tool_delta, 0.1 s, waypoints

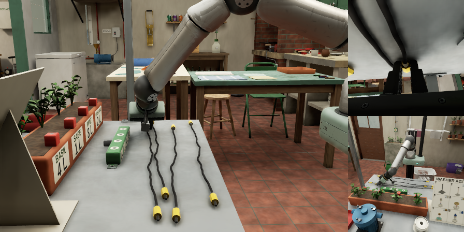R -95 301 1085, -7 70 71, -99 0 -10, 12. Base. Camera 316, 0 24 97, 100 1 0

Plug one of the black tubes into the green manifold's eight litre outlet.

R500501501500500500488 B500501500
